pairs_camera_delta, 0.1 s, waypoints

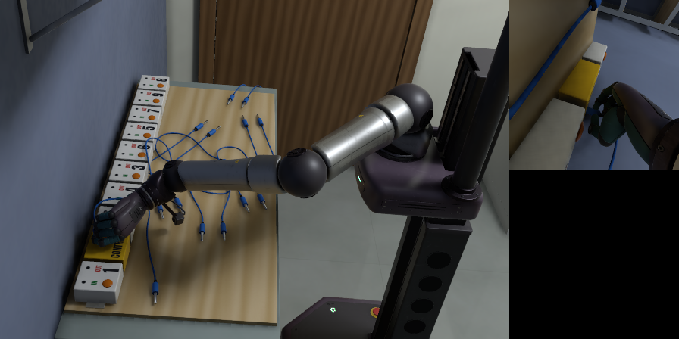R -374 148 1457, -94 27 20, -1 57 -82, 1, tips 14 35 106, 19 56 108, 7 45 63, -10 43 56, -22 41 51. Base. Camera 1111, 7 -79 -61

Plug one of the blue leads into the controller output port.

position x=+0 y=+4 z=+2 rotation rx=+0.4 ry=+0.4 rz=-0.4 thumb thumb_x=+3 thumb_y=+13 thumb_z=-7 index index_x=+3 index_y=-14 index_z=-9 middle middle_x=+0 middle_y=+0 middle_z=+0 ring ring_x=+0 ring_y=+0 ring_z=+0 little little_x=+0 little_y=+0 little_z=+0 | base forward=+0 left=+0 turn_left=+0.0
